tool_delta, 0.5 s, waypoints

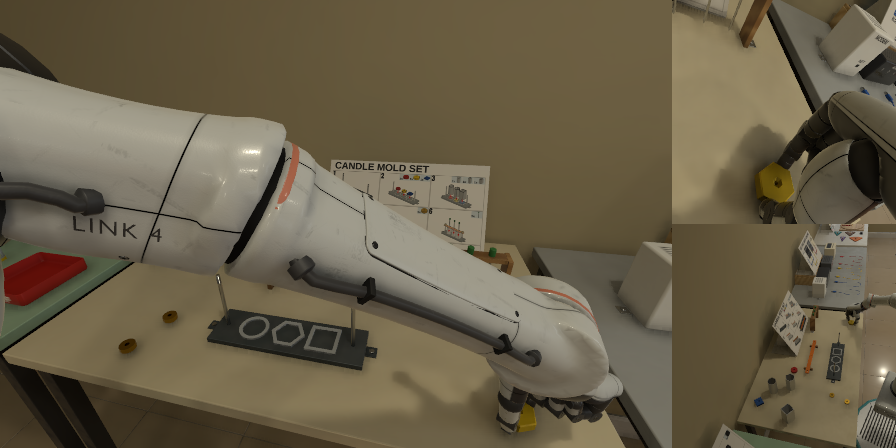R 276 473 302, 0 100 0, 82 0 57, 23, tips 22 34 176, 22 95 178, 9 62 99, -14 57 89, -30 56 80. Base. Camera 495, -1 44 90, 100 2 0

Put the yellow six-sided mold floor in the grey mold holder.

R508451462500500490485t501515497i502484496m500500492r500501492l500502494
